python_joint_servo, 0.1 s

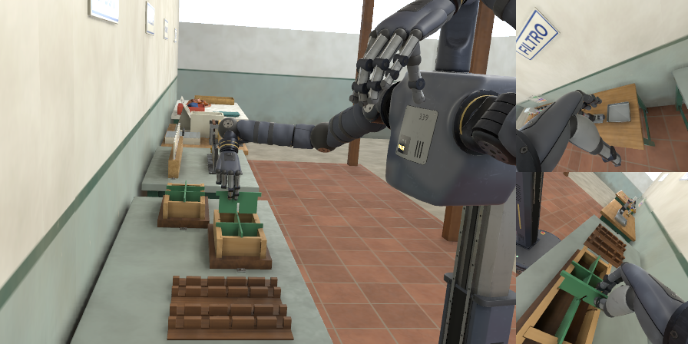R joints 6 64 7 67 99 -100 -99, 384 -555 1001, -1 2 -100, 19 98 2, 0, tips 15 37 124, 24 52 126, 6 53 125, -10 40 60, -20 37 56. L joints 127 76 -77 120 90 -110 57, 396 359 1392, 0 0 -100, -95 -31 0, 96, tips 15 12 123, 21 -106 124, 4 -106 125, -13 -107 122, -28 -104 102. Torso joints 833. Camera 773 1024 1436, -28 -94 -21, -96 27 6
right.servo_j([0.098, 1.124, 0.128, 1.172, 1.725, -1.739, -1.719])
right.gripper.move(0.000)
right.move_thumb(0.015, 0.037, 0.124)
right.move_index(0.024, 0.052, 0.126)
right.move_middle(0.006, 0.053, 0.125)
right.move_ring(-0.010, 0.040, 0.060)
right.move_little(-0.020, 0.037, 0.056)
left.servo_j([2.219, 1.323, -1.340, 2.086, 1.567, -1.917, 0.993])
left.gripper.move(0.096)
left.move_thumb(0.015, 0.012, 0.123)
left.move_index(0.021, -0.106, 0.124)
left.move_middle(0.004, -0.106, 0.125)
left.move_ring(-0.013, -0.107, 0.122)
left.move_little(-0.028, -0.104, 0.102)
torso.move(0.833)

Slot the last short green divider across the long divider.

right.servo_j([0.120, 1.107, 0.105, 1.139, 1.717, -1.736, -1.720])
right.move_thumb(0.016, 0.050, 0.120)
right.move_index(0.022, 0.045, 0.123)
right.move_middle(0.006, 0.049, 0.122)
right.move_little(-0.020, 0.038, 0.056)
